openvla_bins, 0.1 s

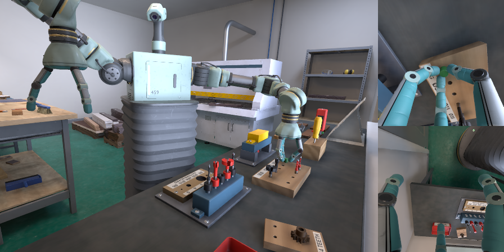R -310 -55 533, -3 97 22, 90 -7 44, 142, tips 0 -82 147, 71 41 147, -71 41 147. L 392 129 840, -3 98 22, 86 13 -49, 14, tips 0 22 147, 10 -5 147, -11 -6 147. Base. Camera 345, 3 -98 -22

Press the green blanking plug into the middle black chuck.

128 128 128 128 128 128 255 128 128 128 128 128 128 128 128 128 128 128 128 128 128 128 0 128 126 128 128 128 127 128 128 127 128 128 128
